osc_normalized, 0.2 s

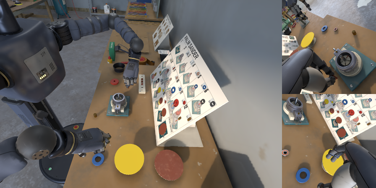R 443 -238 153, 0 0 -100, 64 77 0, 60, tips 15 9 124, 24 84 126, 6 84 125, -10 40 66, -22 39 59. L 460 153 126, 0 1 -100, 4 100 1, 0, tips 15 -39 124, 17 -52 126, 7 -44 67, -9 -40 59, -21 -40 53. Base. Camera 624 -430 656, -10 70 -70, 98 20 6

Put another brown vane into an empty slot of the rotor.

[0.000, 0.000, 0.000, 0.000, 0.000, 0.000, -0.26, 0.000, 0.000, 0.000, 0.000, 0.000, 0.000, 0.000, 0.000, 0.000, 0.000, 0.000, 0.000, 0.000, 0.000, 0.000, -0.110, -0.211, 0.059, -0.009, -0.006, -0.121, 1.00, 0.006, -0.002, 0.006, 0.000, 0.000, 0.000, 0.000, 0.000, -0.009, 0.000, 0.000, 0.000, -0.003, -0.009, -0.006, 0.000, 0.000, 0.000]
